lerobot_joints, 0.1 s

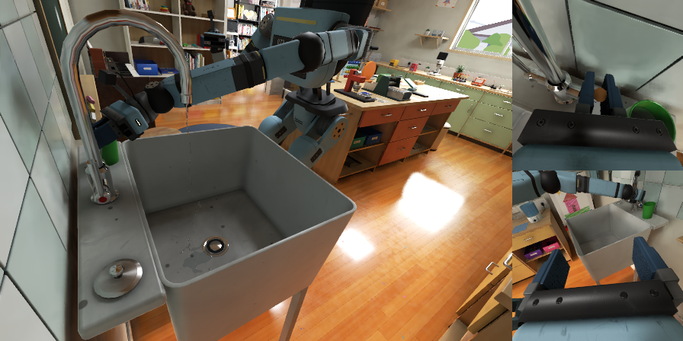R joints 22 28 -20 134 -107 52 -16, 464 -101 572, 36 93 -7, 93 -36 0, 94. L joints 87 25 -115 44 29 -32 -93, 958 400 421, 88 28 -39, 28 -96 -6, 13. Torso joints 284. Camera 928 971 682, -50 -68 -54, -85 52 12
{"right_j1.pos": 21.6, "right_j2.pos": 28.0, "right_j3.pos": -19.9, "right_j4.pos": 133.8, "right_j5.pos": -106.8, "right_j6.pos": 51.9, "right_j7.pos": -16.3, "right_grip.pos": 100, "left_j1.pos": 86.8, "left_j2.pos": 24.5, "left_j3.pos": -114.7, "left_j4.pos": 43.7, "left_j5.pos": 29.4, "left_j6.pos": -31.9, "left_j7.pos": -92.8, "left_grip.pos": 14, "t1.pos": 283.9}

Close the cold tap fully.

{"right_j1.pos": 21.6, "right_j2.pos": 28.0, "right_j3.pos": -19.9, "right_j4.pos": 133.8, "right_j5.pos": -106.8, "right_j6.pos": 51.9, "right_j7.pos": -16.3, "right_grip.pos": 100, "left_j1.pos": 86.8, "left_j2.pos": 24.3, "left_j3.pos": -115.0, "left_j4.pos": 43.6, "left_j5.pos": 29.4, "left_j6.pos": -32.5, "left_j7.pos": -93.3, "left_grip.pos": 1, "t1.pos": 283.9}
